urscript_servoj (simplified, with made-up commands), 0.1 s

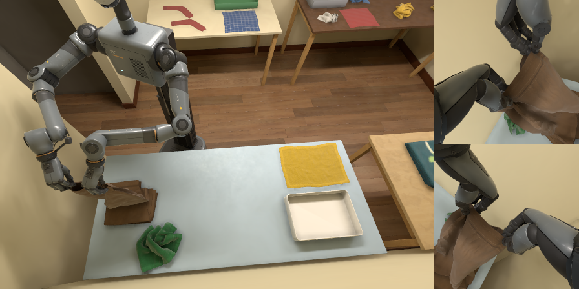R joints 69 39 -64 84 62 -49 28, 704 5 465, 7 11 -99, 81 57 12, 0, tips 16 46 120, 24 54 124, 6 54 123, -13 50 121. L joints 49 38 -48 98 25 -81 54, 670 118 441, 7 11 -99, -100 0 -7, 1, tips 14 -35 124, 24 -51 125, 6 -54 127, -13 -48 121. Torso joints 933. Base. Camera 720 690 1329, -43 -18 -88, -37 93 0
right: servoj([1.1982, 0.6835, -1.1091, 1.4745, 1.0778, -0.8593, 0.4822])
right: rq_move(255)
right: set_thumb([0.016, 0.046, 0.120])
right: set_index([0.024, 0.054, 0.124])
right: set_middle([0.006, 0.054, 0.123])
right: set_ring([-0.013, 0.050, 0.121])
left: servoj([0.8530, 0.6654, -0.8375, 1.7062, 0.4373, -1.4199, 0.9449])
left: rq_move(252)
left: set_thumb([0.014, -0.035, 0.124])
left: set_index([0.024, -0.051, 0.125])
left: set_middle([0.006, -0.054, 0.127])
left: set_ring([-0.013, -0.048, 0.121])
set_torso([0.933])
set_base([0.000, 0.000, 0.0000])

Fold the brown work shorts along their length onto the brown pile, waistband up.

right: servoj([1.1984, 0.6617, -1.1143, 1.4453, 1.0681, -0.8449, 0.4812])
right: set_thumb([0.021, 0.068, 0.109])
right: set_index([0.022, 0.037, 0.116])
right: set_middle([0.006, 0.047, 0.120])
right: set_ring([-0.013, 0.051, 0.121])
left: servoj([0.8523, 0.6639, -0.8407, 1.6882, 0.4323, -1.4013, 0.9381])
left: rq_move(255)
left: set_thumb([0.021, -0.071, 0.107])
left: set_index([0.022, -0.029, 0.114])
left: set_middle([0.006, -0.040, 0.119])
set_base([0.000, 0.000, -0.0005])
